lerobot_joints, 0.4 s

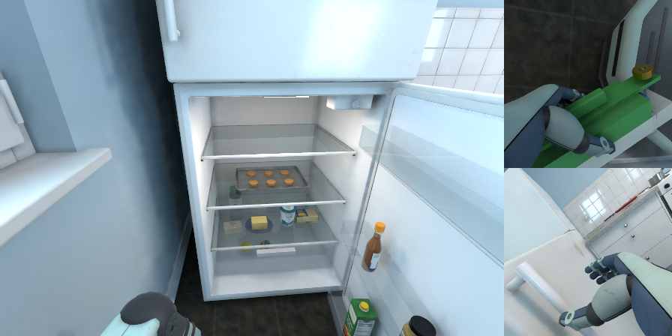R joints 61 125 128 46 34 -101 -14, 164 -627 962, 44 90 0, 90 -44 0, 66, tips 13 0 104, 18 79 105, 4 78 106, -11 79 102. L joints 88 -9 2 76 -2 -41 -21, 323 143 321, -84 33 -44, -30 41 86, 62, tips 13 -5 106, 18 -82 106, 3 -77 106, -11 -77 103. Torso joints 367. Base. Head 0 25. Camera 143 -2 1134, 91 0 -42, 0 -100 0
{"right_j1.pos": 60.7, "right_j2.pos": 125.0, "right_j3.pos": 128.2, "right_j4.pos": 46.3, "right_j5.pos": 34.3, "right_j6.pos": -101.1, "right_j7.pos": -14.0, "right_grip.pos": 82, "right_thumb_x.pos": 12.6, "right_thumb_y.pos": 0.2, "right_thumb_z.pos": 104.4, "right_index_x.pos": 17.8, "right_index_y.pos": 78.9, "right_index_z.pos": 105.4, "right_middle_x.pos": 3.6, "right_middle_y.pos": 78.5, "right_middle_z.pos": 105.6, "right_ring_x.pos": -10.6, "right_ring_y.pos": 78.9, "right_ring_z.pos": 102.1, "left_j1.pos": 88.1, "left_j2.pos": -9.0, "left_j3.pos": 2.2, "left_j4.pos": 76.0, "left_j5.pos": -2.0, "left_j6.pos": -41.0, "left_j7.pos": -21.3, "left_grip.pos": 77, "left_thumb_x.pos": 12.8, "left_thumb_y.pos": -4.6, "left_thumb_z.pos": 105.7, "left_index_x.pos": 17.8, "left_index_y.pos": -82.1, "left_index_z.pos": 106.0, "left_middle_x.pos": 3.1, "left_middle_y.pos": -77.3, "left_middle_z.pos": 106.0, "left_ring_x.pos": -10.7, "left_ring_y.pos": -76.7, "left_ring_z.pos": 102.9, "t1.pos": 367.1, "forward.pos": 0.0, "left.pos": 0.0, "turn_left.pos": 0.0, "pan.pos": 0.0, "tilt.pos": 24.9}

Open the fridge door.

{"right_j1.pos": 60.9, "right_j2.pos": 125.0, "right_j3.pos": 127.8, "right_j4.pos": 45.6, "right_j5.pos": 34.0, "right_j6.pos": -101.8, "right_j7.pos": -14.0, "right_grip.pos": 82, "right_thumb_x.pos": 12.8, "right_thumb_y.pos": -0.5, "right_thumb_z.pos": 103.9, "right_index_x.pos": 18.0, "right_index_y.pos": 79.0, "right_index_z.pos": 105.1, "right_middle_x.pos": 3.6, "right_middle_y.pos": 78.4, "right_middle_z.pos": 105.7, "right_ring_x.pos": -10.5, "right_ring_y.pos": 78.4, "right_ring_z.pos": 102.0, "left_j1.pos": 88.7, "left_j2.pos": -9.3, "left_j3.pos": 2.2, "left_j4.pos": 76.8, "left_j5.pos": -1.8, "left_j6.pos": -40.7, "left_j7.pos": -21.0, "left_grip.pos": 59, "left_thumb_x.pos": 15.2, "left_thumb_y.pos": -38.6, "left_thumb_z.pos": 100.7, "left_index_x.pos": 17.5, "left_index_y.pos": -66.6, "left_index_z.pos": 108.1, "left_middle_x.pos": 3.7, "left_middle_y.pos": -61.1, "left_middle_z.pos": 104.0, "left_ring_x.pos": -10.3, "left_ring_y.pos": -69.5, "left_ring_z.pos": 102.9, "t1.pos": 367.4, "forward.pos": 62.5, "left.pos": 21.3, "turn_left.pos": -8.3, "pan.pos": 0.0, "tilt.pos": 24.9}
